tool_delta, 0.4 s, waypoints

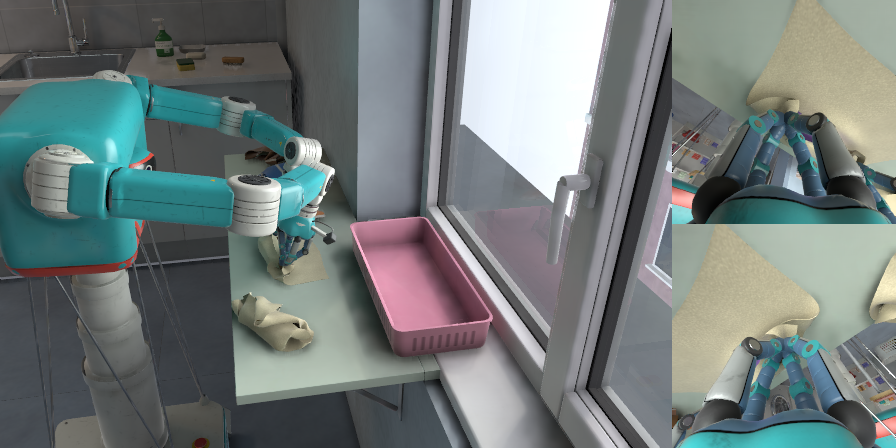R -121 733 1210, -33 94 -7, -93 -34 -17, 0, tips 0 -5 122, 4 0 123, 0 5 127, -8 0 125. L -156 726 1344, -34 94 -7, 93 35 15, 0, tips 0 8 123, 7 0 124, 0 -5 122, -6 0 124. Base. Camera 768, 0 47 88, 100 1 0

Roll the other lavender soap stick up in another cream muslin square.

R501497511500500500500t500519486i471500475m500459468r533500471 L500506512500500500500t500477483i466500472m500529476r532500472 B500500500
